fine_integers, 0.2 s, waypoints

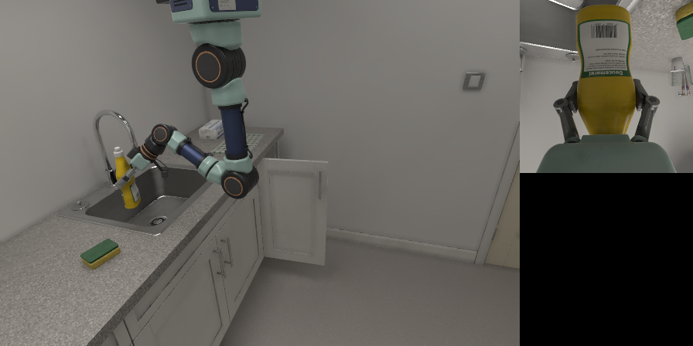R 339 237 1074, 44 64 -63, -82 57 1, 76. Base. Camera -700 521 1531, 66 -60 -44, -70 -71 -7
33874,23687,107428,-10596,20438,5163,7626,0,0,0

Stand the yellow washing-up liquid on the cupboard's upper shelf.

32489,20340,108028,-11822,19857,5662,7197,1,-11,0
